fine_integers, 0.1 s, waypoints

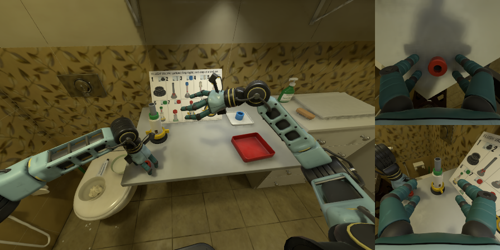R 530 -110 1061, 48 78 -41, 85 -52 0, 74, tips 19 -46 131, 19 45 131, -19 46 131, -19 -46 131. L 458 101 836, 7 -7 -99, -70 -71 0, 67, tips 19 41 131, 19 -42 131, -19 -41 130, -19 39 130. Base. Head -11 41. Camera 135 -17 1323, 73 -15 -66, -20 -98 0
52975,-10979,106052,-19756,-11116,-12847,7427,1853,-4558,13120,1857,4490,13081,-1857,4597,13109,-1857,-4556,13111,45796,10052,83579,28665,-11762,1507,6652,1871,4068,13123,1857,-4203,13086,-1857,-4098,13047,-1857,3901,13037,0,0,0,-1995,7214

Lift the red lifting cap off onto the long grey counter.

53056,-11000,106067,-19691,-11091,-12831,7452,1853,-4562,13092,1857,4614,13074,-1857,4611,13105,-1857,-4570,13108,45796,10052,83579,28637,-11762,1609,6448,1871,3968,13123,1857,-4049,13121,-1857,-5261,12949,-1857,5228,12943,-26,48,5,-1898,7225
